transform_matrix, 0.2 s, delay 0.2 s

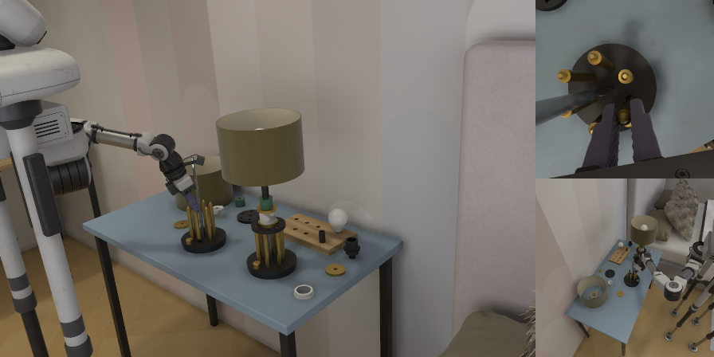R 644 58 150, 31 -10 -95, -30 -95 0, 13. Base. Camera -259 -1215 802, 65 67 -35, 69 -72 -8
matrix: 0.903 -0.301 0.307 0.644 -0.285 -0.954 -0.097 0.058 0.322 0.000 -0.947 0.150; gripper: 0.013
base: 0.000 0.000 0.000

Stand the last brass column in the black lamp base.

matrix: 0.900 -0.301 0.314 0.644 -0.286 -0.954 -0.094 0.059 0.328 -0.006 -0.945 0.131; gripper: 0.000
